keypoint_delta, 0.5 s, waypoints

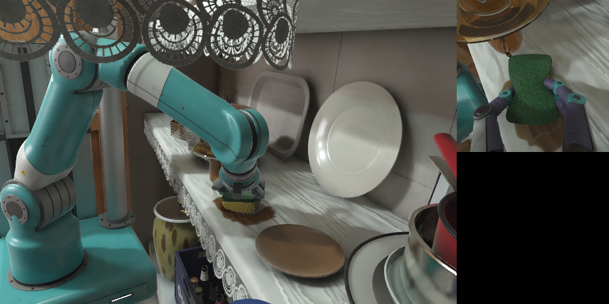R 39 284 595, 9 73 68, 99 0 -12, 38, tips 0 -30 122, 10 22 124, -10 24 124. Camera 307, 2 31 95, 100 -5 0

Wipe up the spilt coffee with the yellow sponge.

R466501485505500497476500505t500505499i500493498m500492499
